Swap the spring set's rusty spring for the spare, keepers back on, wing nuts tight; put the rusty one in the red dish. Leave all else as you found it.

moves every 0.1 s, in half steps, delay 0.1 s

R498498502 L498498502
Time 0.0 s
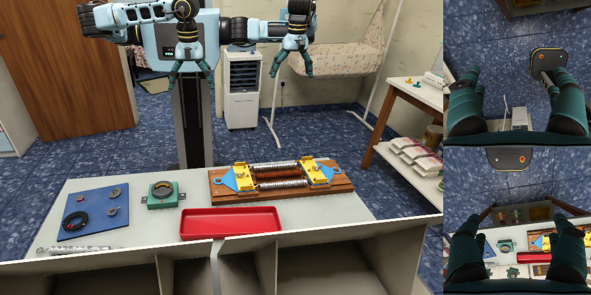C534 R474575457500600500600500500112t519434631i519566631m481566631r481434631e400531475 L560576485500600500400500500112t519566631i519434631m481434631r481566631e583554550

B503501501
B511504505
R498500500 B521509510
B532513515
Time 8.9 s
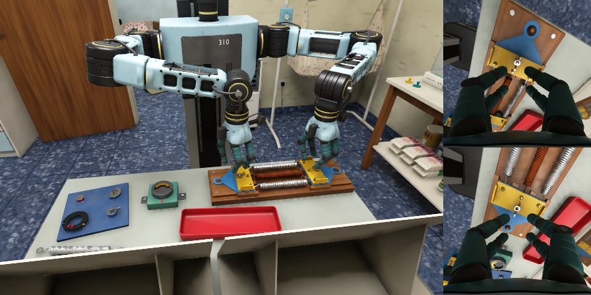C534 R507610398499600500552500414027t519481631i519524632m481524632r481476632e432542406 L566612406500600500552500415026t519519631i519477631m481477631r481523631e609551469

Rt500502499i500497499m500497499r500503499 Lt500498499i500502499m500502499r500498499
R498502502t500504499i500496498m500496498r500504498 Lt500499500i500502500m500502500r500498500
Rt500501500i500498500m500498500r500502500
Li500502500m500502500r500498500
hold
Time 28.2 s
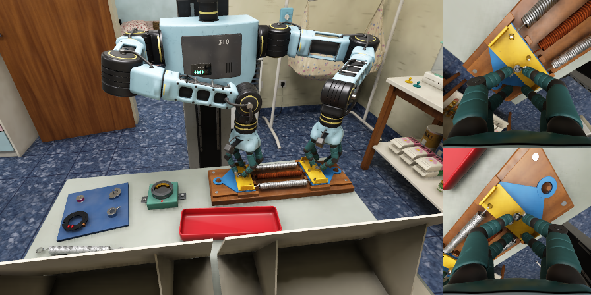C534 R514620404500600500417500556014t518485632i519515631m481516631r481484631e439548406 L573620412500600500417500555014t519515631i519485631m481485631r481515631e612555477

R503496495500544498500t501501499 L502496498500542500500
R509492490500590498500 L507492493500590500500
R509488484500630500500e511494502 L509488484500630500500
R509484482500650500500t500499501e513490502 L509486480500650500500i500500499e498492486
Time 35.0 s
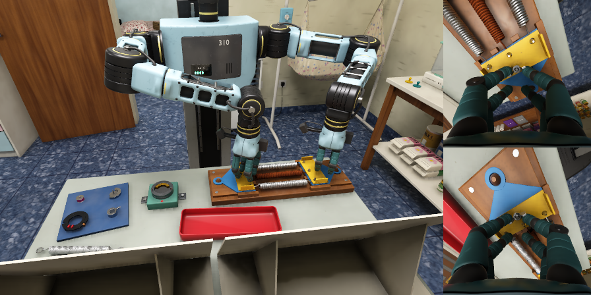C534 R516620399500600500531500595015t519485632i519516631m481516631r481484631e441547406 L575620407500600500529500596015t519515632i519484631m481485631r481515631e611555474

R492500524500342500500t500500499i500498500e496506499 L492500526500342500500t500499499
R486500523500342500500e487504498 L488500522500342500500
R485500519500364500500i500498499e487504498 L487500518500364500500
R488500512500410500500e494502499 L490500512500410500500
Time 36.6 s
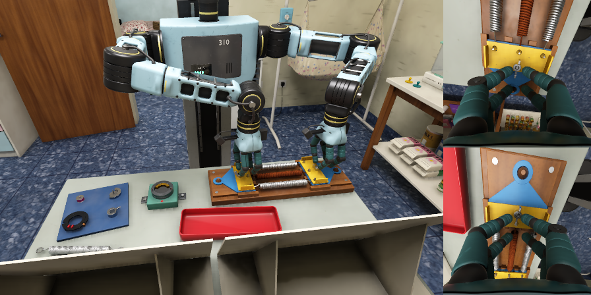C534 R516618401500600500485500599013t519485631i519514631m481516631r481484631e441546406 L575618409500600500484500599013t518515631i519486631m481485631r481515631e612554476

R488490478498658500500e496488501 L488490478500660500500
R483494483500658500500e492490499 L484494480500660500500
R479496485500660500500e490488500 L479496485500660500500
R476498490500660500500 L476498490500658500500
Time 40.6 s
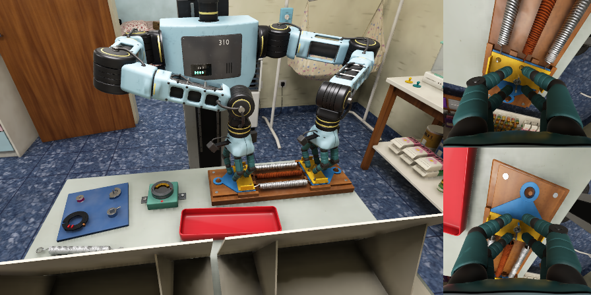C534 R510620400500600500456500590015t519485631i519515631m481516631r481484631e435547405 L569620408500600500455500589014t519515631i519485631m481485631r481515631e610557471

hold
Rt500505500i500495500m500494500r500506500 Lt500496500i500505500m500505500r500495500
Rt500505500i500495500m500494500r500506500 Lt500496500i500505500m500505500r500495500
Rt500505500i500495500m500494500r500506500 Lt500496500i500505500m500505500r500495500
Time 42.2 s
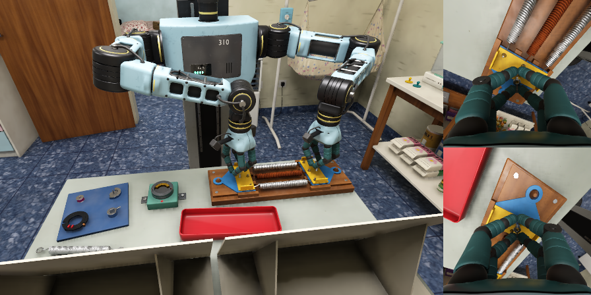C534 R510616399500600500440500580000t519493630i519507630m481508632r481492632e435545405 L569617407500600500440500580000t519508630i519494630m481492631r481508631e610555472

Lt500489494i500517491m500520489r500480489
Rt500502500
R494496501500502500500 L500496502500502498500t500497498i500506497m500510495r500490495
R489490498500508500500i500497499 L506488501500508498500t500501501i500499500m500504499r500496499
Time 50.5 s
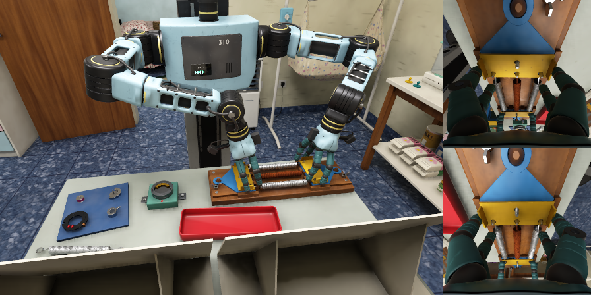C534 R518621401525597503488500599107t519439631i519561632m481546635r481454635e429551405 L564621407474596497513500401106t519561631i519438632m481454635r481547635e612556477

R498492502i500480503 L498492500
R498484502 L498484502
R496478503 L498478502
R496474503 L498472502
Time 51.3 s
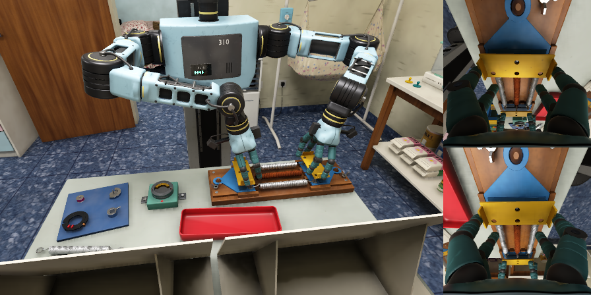C534 R518616401525597503488500599106t519440632i519562631m481541635r481459635e428549405 L564616407474596497513500401106t519560631i519438631m481459635r481542635e612555478

hold
hold
R482492499501500496500 L515492504500502502500
R463490496501500492500e454494504 L533490504499502508500
R442494494502500487500 L554494507498500513500e507498531
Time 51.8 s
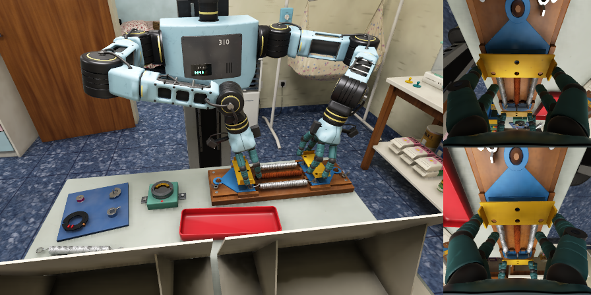C534 R517615401526596504488500599106t519440632i519562631m481541635r481459635e428549405 L565616408473596497512500401106t519560631i519438631m481459635r481542635e612555478

R436504493502500487500 L560504508496500515500e508500537
R451516496502500489500 L546516508498500511500e504500522
R471528499 L525528506499500506500e501504508
R488532500 L509530503
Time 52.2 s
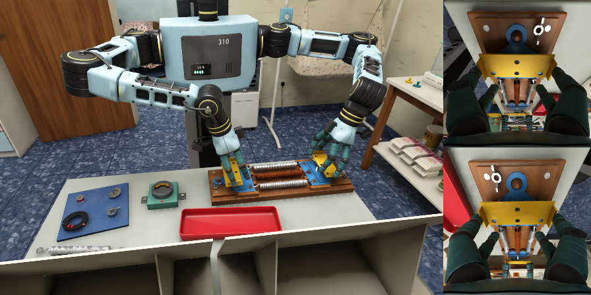C534 R508616400533594504488500599106t519440632i519562631m481541635r481459635e416548406 L573617408466594496512500401106t519560631i519438631m481459635r481542635e613555483

R494530501 L502528502
R498518500 L500518502
hold
hold
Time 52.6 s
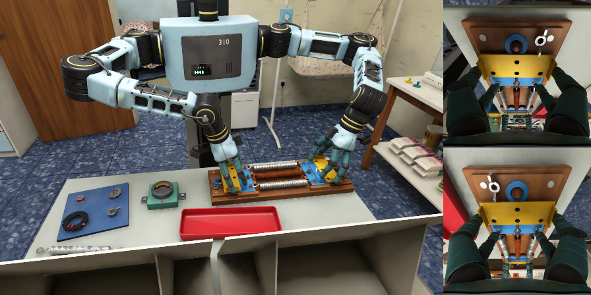C534 R508621400533594505488499599106t519440632i519562631m481541635r481459635e415551407 L574621408465594496512500401106t519560631i519438631m481459635r481542635e613556484

hold
hold
Rt500506501i500490502 Lt500494501i500510502
Rt501500500i500499500 Lt500501500i500501500
R496500503t500498500i500502500m500502500r500498500 Lt500502500i500498500m500498500r500502500
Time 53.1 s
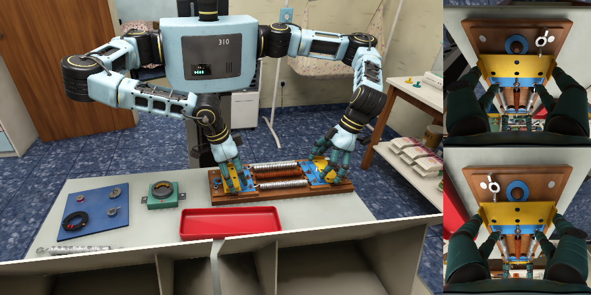C534 R508621400533594505488499599107t519439631i519562631m481541635r481459635e415551407 L574621408465594496512500401107t519561631i519438631m481459635r481542635e613556484

Rt500496501i500503501m500505501r500495501 Lt500504501i500497501m500495501r500505501
Ri500502501m500506501r500494501 Lt500504500m500487500r500513500
Rt500499500m500504501r500496501 Lm500483498r500516498
Rm500509500r500491500 Lm500484497r500516497
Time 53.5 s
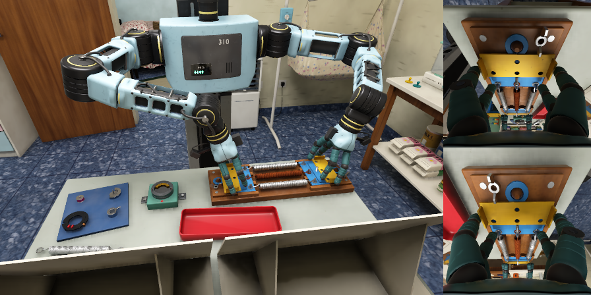C534 R508621400533594505488499599112t519435632i519566631m481546636r481454636e415551407 L574621409465594496512500401112t519565631i519434631m481451635r481550635e613556484

Rt500499499m500512498r500488498 Lm500487497r500512497
R498492502 L496492501i500500499r500508497
R498478502m500509498r500491498 L496480501m500495498r500505498
R498470500m500508497r500492497 L496470501
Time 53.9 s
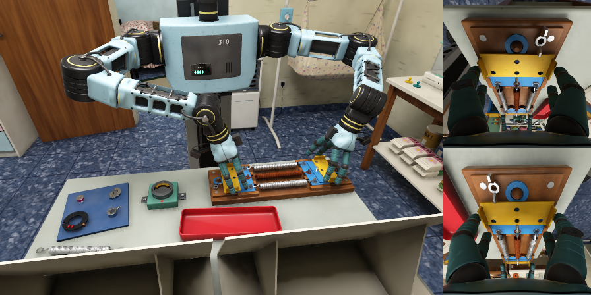C534 R508621400533594505488499599112t519435631i519566632m481557635r481444634e415551407 L574621408465594496512500401112t519566631i519434631m481436632r481564632e613556484

R498466500m500507497r500493497 L498466502m500498499
R498474500t499500500m500506498r500494498 L498472502
hold
Rm500502499
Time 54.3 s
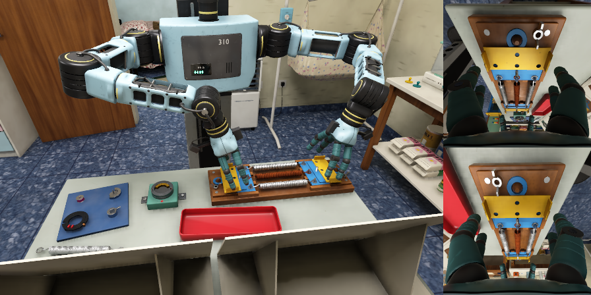C534 R508616400533594505488499599112t519434631i519566632m481564632r481436632e415549407 L574616409465594496512500401112t519566631i519434631m481434631r481565631e614555484

Rr500499499
hold
Rm500501500
R496496503t500506500i500494500m500495500r500505500 Lt500494501i500507501m500506500r500495500
R489486498t500512500i500488499m500488500r500512500 L498494500t500487501i500513501m500512500r500489500
R478474492498500502500t500512500r500512500 L496490501t500487500i500512500r500489500
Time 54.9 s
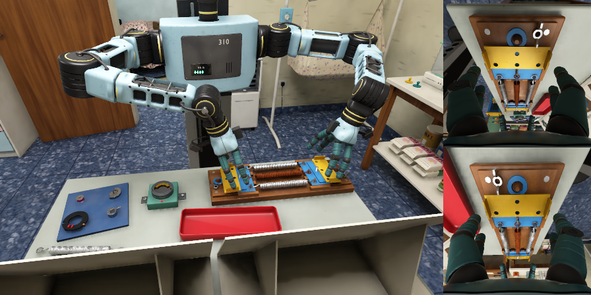C534 R508616400533594505488499599112t518436631i519565632m481565631r481435631e415549407 L574616408465594496512500401112t519565631i519435631m481435631r481565631e614555484

R453466476499502504500t500511499i500490499m500490499r500511499 L490486500500500498500t500489499i500511499m500511499r500490499
R429464461499502508500t500511500i500489500m500490500r500511500 L484486501501500496500t500490499i500510499m500511499r500490499
R404470447500504510500t500512500i500488500m500489500r500512500 L476488500501500492500t500488500i500511500m500511500r500489500
R390474440500504512500t500513500i500488500m500488500r500512500 L469490499500500490500t500487500i500512500m500512500r500488500
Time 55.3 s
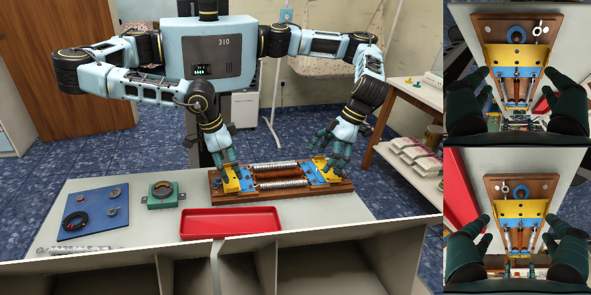C534 R502611397531595504488500599084t518451631i519551631m481552631r481449631e410547408 L573614408466594496512500401083t519549631i519450631m481449631r481551631e614554484

R382480437500504512500t500512500i500488500m500489500r500512500e434488530 L463492496500500490500t500487500i500512500m500513500r500488500
R379482435500504512500t500512500i500488500m500489500r500512500e438490531 L461492497502500487500t500488500i500512500m500512500r500488500
R377486434498504513500t500512500i500488500m500488500r500512500e443490532 L455494496502500486500t500488500i500512500m500512500r500488500
R379488433498504514500t500512500i500488500m500488500r500512500 L451496496501500484500t500488500i500512500m500512500r500488500
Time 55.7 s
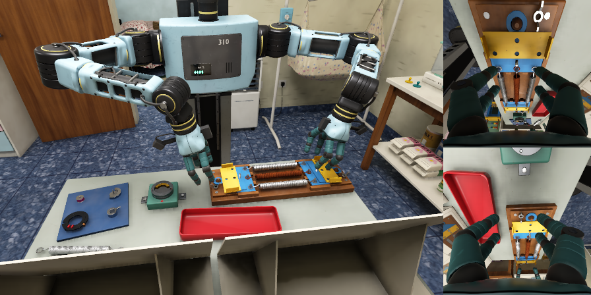C534 R484607386526597503491499600055t518466631i519537631m481539631r481463631e399545413 L568613408472596496513500401054t519534631i519463631m481463631r481538631e613554480

R377492432498504514500t500505500i500488500m500488500r500512500 L446498495501500484500t500493500i500512500m500512500r500488500e486494452
R379494433498504514500t500504500i500495500m500494500r500505500 L446500495503500483500t500495500i500505500m500507500r500489500
R377496434498506514500i500495500m500494500r500505500 L449500497503500483500t500497500i500505500m500505500r500494500
R377498434498506514500t500503499i500496499m500496499r500504499 L453502496501500484500t500499500
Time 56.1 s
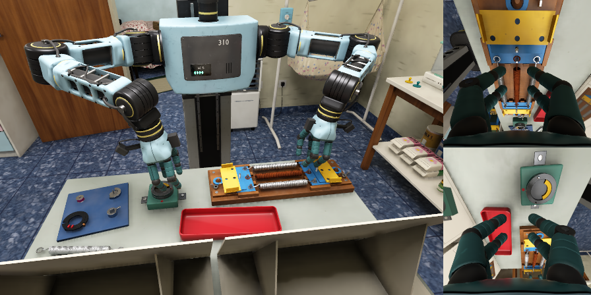C534 R464606375519598502493499600033t518476631i519525631m481526632r481476631e391545418 L560613407481598498512500401031t519523631i519476631m481476631r481525631e611554473

R377500434500506514500t500503499m500496499e484496513 L455502496502500486500t500498499i500505499m500504499r500498499
R379502433500504514500t500501500i500499500m500498500r500501500 L457504497502500487500i500503499m500503499r500497499
R379502433498504514500m500499500 L461504497502500487500t500498500i500503499m500503499r500496499
R379506433498504514500 L463506498500500488500
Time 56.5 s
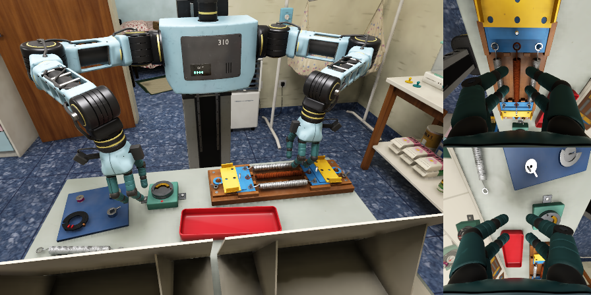C534 R444606364512599502496499600027t518479630i519522631m481522631r481479631e387545421 L553613406489599499513500401025t519520630i519479631m481479631r481521631e607553465

R379508433496506515500t500499500 L467506497500500490500
R379514435498506514500 L469506499500500490500t500501501i500499501m500499501r500502501
R388522440498504513500 L473508498501500492500m500499501r500502501
R404534447498504513500 L478508500501500494500t500501500
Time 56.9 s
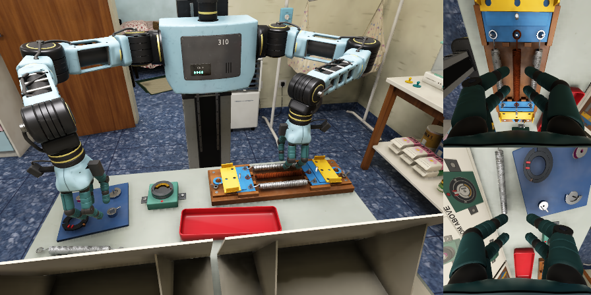C534 R424607353506600501499499600028t518478631i519522631m481522631r481478631e387546421 L547614405496600500513500401023t519520631i519480630m481480630r481519630e604554459

R435554464e520516486 L482510499501500496500
R465568484e516518487 L488512500501500496500
R487566496 L492516501
R496554501 L498516502
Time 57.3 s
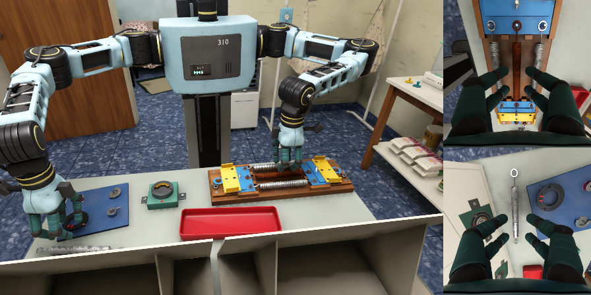C534 R412615346501600501500499600029t518478631i519522631m481522631r481478631e390549418 L544616405500600500513500401025t519520631i519479631m481479631r481520631e601554455

R500532502
L500506502
hold
hold
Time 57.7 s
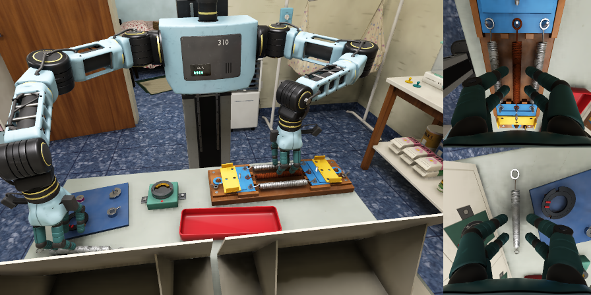C534 R411622345500600500500500600029t518478631i519522631m481522631r481478631e390551418 L543618405500600501513501401025t519520631i519479631m481479631r481520631e601555455

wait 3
R503498504 L503498504
L505498503
hold
R502498502
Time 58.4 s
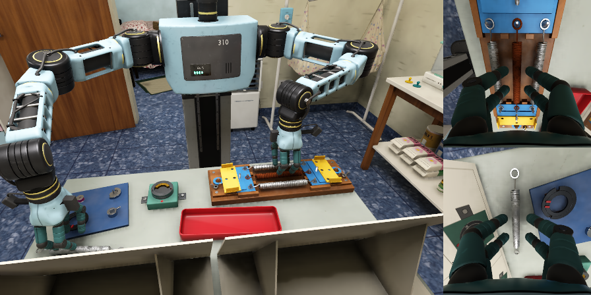C534 R411622345500600500500500600029t518478631i519522631m481522631r481478631e390551418 L544618405500600501513500401025t519520631i519479631m481479631r481520631e601555455

hold
L500500502
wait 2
R500506502 L500506502
R500514500 L501514504
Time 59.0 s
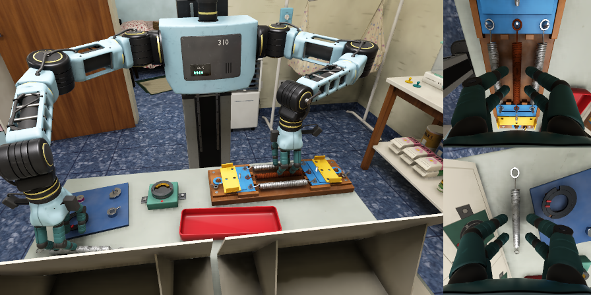C534 R412622345500600500500500600029t518478631i519522631m481522631r481478631e390551418 L544618405500600501513500401025t519520631i519479631m481479631r481520631e601555455

R500526498 L503522504
R502532498 L503528504498500500500
R502534500 L502528502
R500534502 L500526502
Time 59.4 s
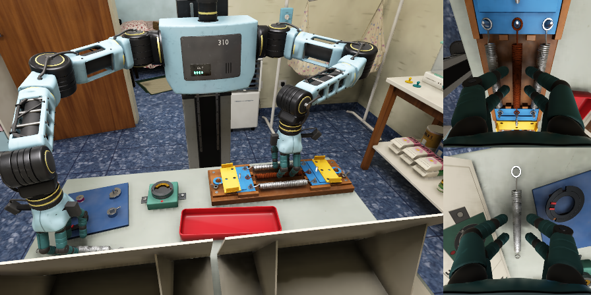C534 R412626345500600500500500600029t518478631i519522631m481522631r481478631e391553417 L544622405500600500513500401025t519521631i519479631m481479631r481520631e601556455

R501528504 L500520502
R501522504 L500516502
R500514502
hold
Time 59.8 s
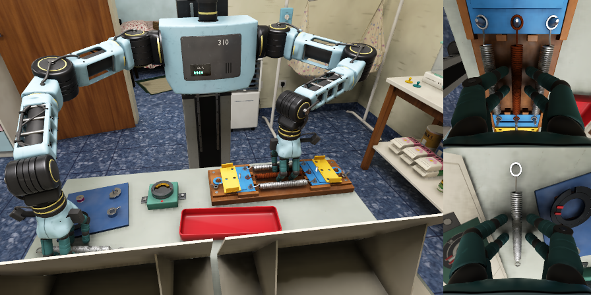C534 R411631345500600500500500600029t518478631i519522631m481522631r481478631e392555416 L544626405500600500513500401025t519521631i519479631m481479631r481520631e601558455

hold
hold
Rt500504500i500495500m500495500r500505500 Lt500495500i500505500m500505500r500495500
hold
Rt500504500i500495500m500495500r500505500 L500500502t500495500i500505500m500505500r500494500
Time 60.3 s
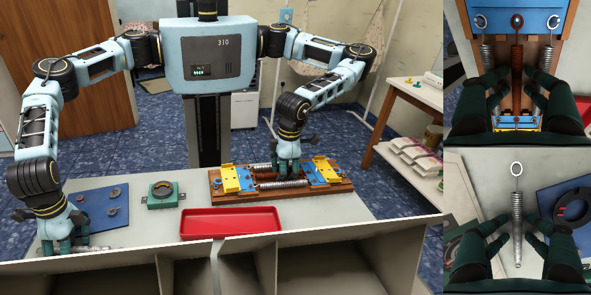C534 R411632345500600500500500600025t518480631i519520631m481520631r481480631e393555416 L544626405500600500513500401021t519518631i519481631m481481631r481519631e601558455

Rt500504500i500495500m500495500r500505500 Lt500495500i500505500m500505500r500494500
Rt500504500i500495500m500495500r500505500 Lt500495500i500506500m500505500r500494500
Rt500504500i500495500m500495500r500505500 Lt500497499i500505498m500505498r500495498
Rt500502500i500499500m500500499r500500499 Lt500492496i500514494m500514494r500486494
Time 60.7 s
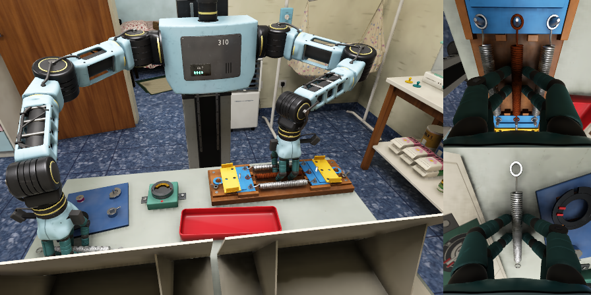C534 R411632345500600500500500600016t518484631i519516631m481516631r481484631e393555416 L544626405500600500513500401014t519514632i519484632m481484632r481515632e601558455

Rt500505498i500491496m500491496r500510496 Lt500486493i500523488m500523488r500478488
Rt500511496i500482492m500482492r500518492 Lt500485493i500524488m500524488r500476487
Rt500515493i500475487m500475488r500525488
Ri500477488 Lr500477488
Rm500477489
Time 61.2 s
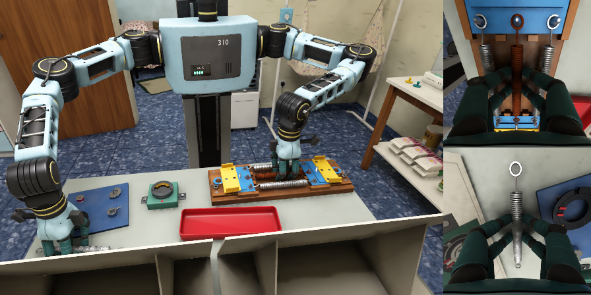C534 R411632345500600500500500600012t518486631i519514631m481514631r481486631e393555416 L544626405500600500513500401012t519513630i519486631m481486631r481513631e601558455

R501496504 L500496502
R501484504 L500488502
R501470504500498500500 L500478502
R500452502 L501468504
